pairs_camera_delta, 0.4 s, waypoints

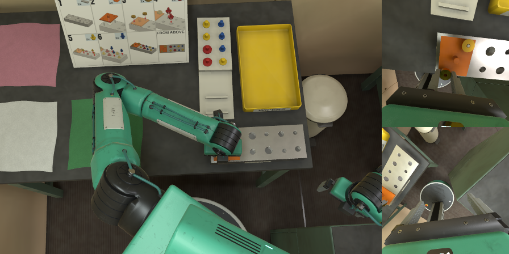R 411 203 1113, 0 26 97, 82 55 -15, 110. L 96 87 1308, 0 26 96, 100 2 -1, 27. Base. Camera 2221, 0 -26 -97

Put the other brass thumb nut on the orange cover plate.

R: position x=+0 y=+0 z=+0 rotation rx=+0.1 ry=+0.0 rz=+0.0 | L: position x=+0 y=+1 z=+3 grip=-27 | base forward=+0 left=+0 turn_left=+0.0
